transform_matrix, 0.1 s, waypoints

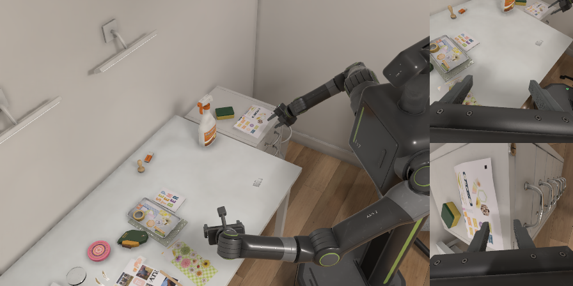R 214 -677 42, 44 -43 -79, -58 54 -61, 42. L 643 24 261, -7 -76 -64, -100 9 0, 100. Camera 813 808 1436, -14 -70 -70, -98 21 -2
right matrix: -0.687 -0.577 0.442 0.214 -0.727 0.539 -0.426 -0.677 0.007 -0.614 -0.790 0.042; gripper: 0.042
left matrix: -0.053 -0.996 -0.067 0.643 -0.640 0.086 -0.764 0.024 0.767 0.002 -0.642 0.261; gripper: 0.100

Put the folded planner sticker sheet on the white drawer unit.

right matrix: -0.600 -0.635 0.487 0.209 -0.800 0.470 -0.372 -0.670 0.007 -0.613 -0.790 0.061; gripper: 0.061
left matrix: -0.054 -0.997 -0.062 0.643 -0.641 0.082 -0.763 0.025 0.765 -0.001 -0.644 0.261
